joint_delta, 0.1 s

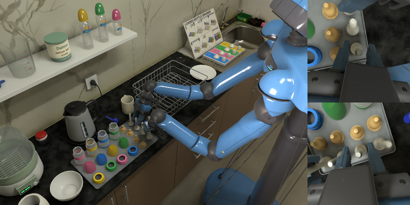R joints -19 43 61 16 -80 -35, 700 65 86, 27 39 -88, 82 -57 0, 36. L joints -4 20 100 19 -97 -36, 607 109 86, 34 -34 -88, -71 -70 0, 36. Torso joints 671. Base. Camera 264 1028 1152, 24 -71 -66, -95 -31 -1

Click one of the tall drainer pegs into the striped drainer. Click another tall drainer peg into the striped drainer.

R500500501500500500465 L500500501500500500464 B500500500
